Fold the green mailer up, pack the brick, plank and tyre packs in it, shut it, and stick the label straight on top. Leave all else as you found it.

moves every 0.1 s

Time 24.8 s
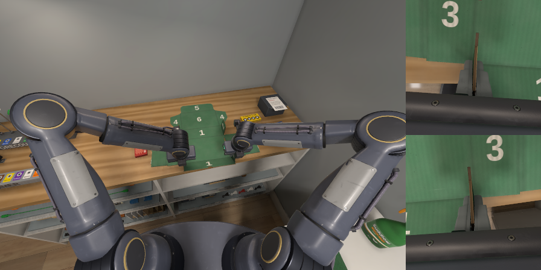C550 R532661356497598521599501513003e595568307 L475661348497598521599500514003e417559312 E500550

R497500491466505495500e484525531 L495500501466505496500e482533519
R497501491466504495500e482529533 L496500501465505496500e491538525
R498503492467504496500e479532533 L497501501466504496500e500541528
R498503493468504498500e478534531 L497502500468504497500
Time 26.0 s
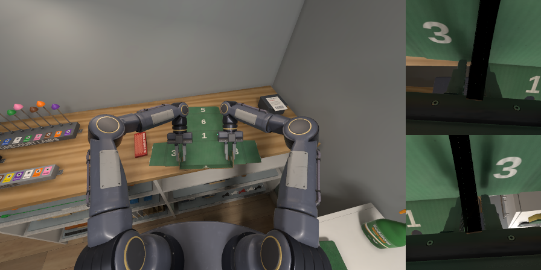C550 R530664352502573431600500503029e575597333 L472664350502573432600500503027e423595334 E500550

hold
hold
hold
R500498500501500500500 L500498500
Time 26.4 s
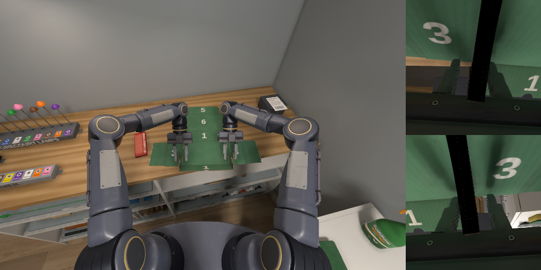C550 R530664352502573432600500503038e575597333 L472664350503573432600500503038e422595333 E500550

R500487508506500500500 L500486509505500501500
R499472518511500500500 L500471520512500501500
R498467524514500500500 L500466529515500501500e505479495
R497471526516500500500 L500471536515500500500
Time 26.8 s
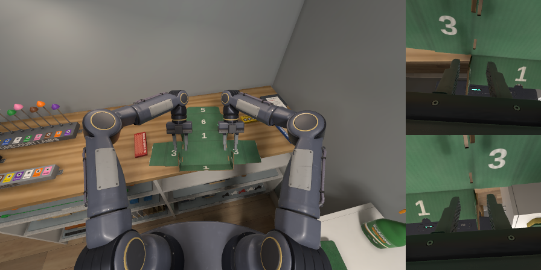C550 R529654360502583445600500503038e574590331 L472653360502583445600500503038e424588332 E500550

R498479527516500500500 L500484543514500500500
R499484527516500501500 L500493548513501501500
R500489528516500501500 L499499549512501501500
R499491527516500501500 L499500548511500500500
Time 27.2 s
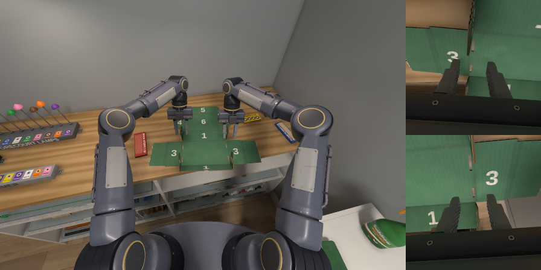C550 R529647372501594466600500503038e573582328 L472650381501592461600500503038e433588334 E500550

R499494517511500500500 L498501531508500500500
L499501512
hold
R500499499
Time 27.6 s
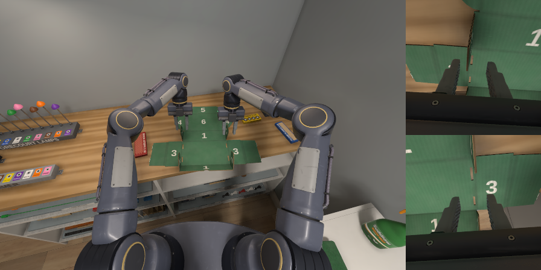C550 R529646376501596473600500503038e572580327 L472650387501594466600500503038e438591335 E500550

hold
L500500499500500500496
L499507499
L499515498500500500491
L498520497
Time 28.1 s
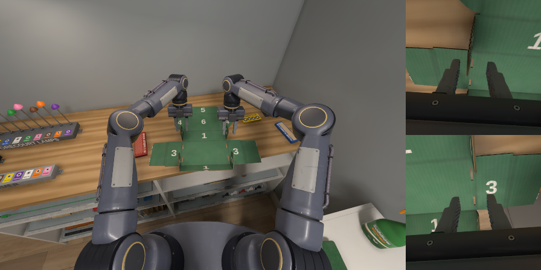C550 R529646376501596472600500503038e572580328 L472654387501594466600500503036e438592336 E500550

L498521497500500500489e496513503
L498521497e496514503
L499520498500499500476
L499513498
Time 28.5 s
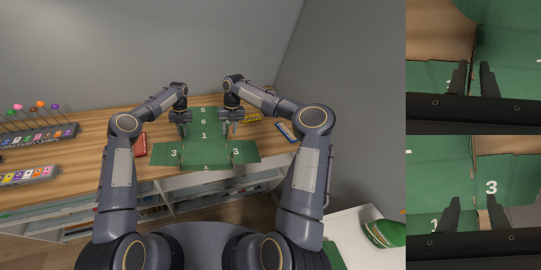C550 R529646376501596472600500503038e572580327 L471663386501594466600500503011e436596336 E500550

hold
hold
R500500499 L499501499501500500500
R500503502 L500501502506500500500
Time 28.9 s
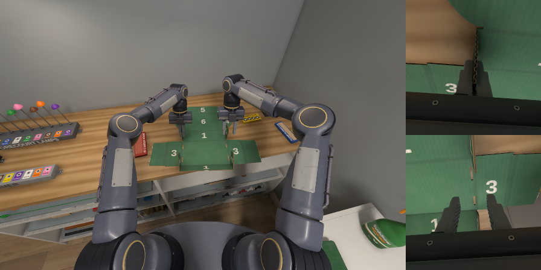C550 R529646376501596472600500503038e572580328 L471664386501594466600500503003e435596337 E500550

R500507505499500500500 L501500506512500501500
R501509506498500500500 L501499507517500501500
R501509507 L500499506519500501500
R501508507499500500500 L499498504521500501500
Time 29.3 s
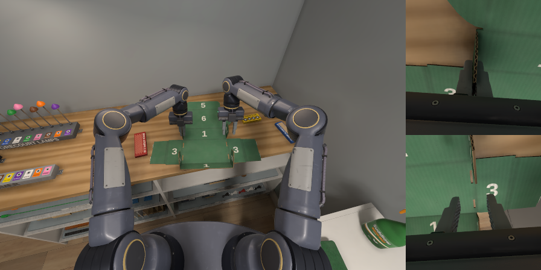C550 R529650379501596470600500503038e570584330 L471663388500599486600500503003e428588333 E500550

R500509507499500500495 L500498503522500501500e478476484
R500512509499500500500 L499498501524500500500
R500516511500500500488e491518509 L500498499525500501500
R500518512500500500500e490521509 L500499497527500501500
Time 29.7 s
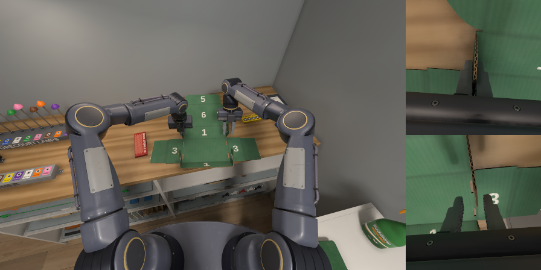C550 R529656383501595469600500503026e567590333 L471662389499598519600500504003e420577326 E500550

R500518511500500500475 L500500495526500501500
R499513507 L500501495518501500500
R500504503 L500502496507501500500
hold
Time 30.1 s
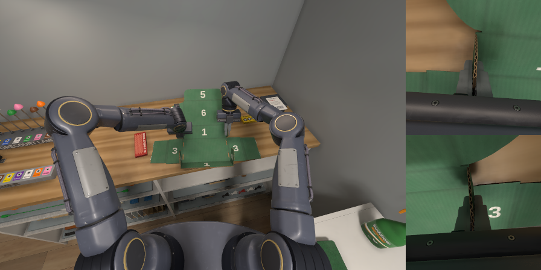C550 R529661387501595469600500504003e564595335 L471662388499590543600499503003e420568320 E500550

L501503499501500501539
hold
hold
hold
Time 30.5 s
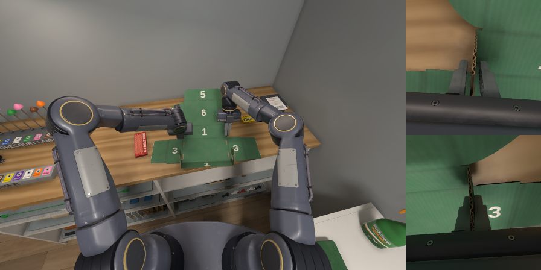C550 R529660387501595468600500504003e563595335 L472663388499590543600500504024e420568320 E500550

R500501499 L500498499
hold
hold
L500496486503500500500
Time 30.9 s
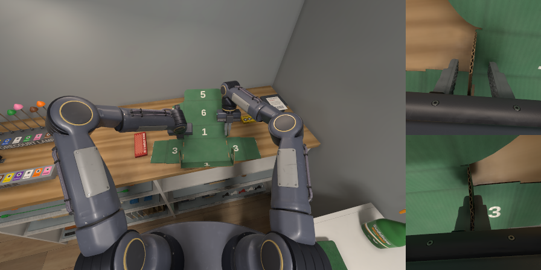C550 R529661387501595468600500504003e563595335 L472662388499590544600500503042e420568320 E500550

L500492470506500500500e497482485
L500490461508500500500e496479481
L500492460509500501500e499481483
L501501461511500501500e503489491
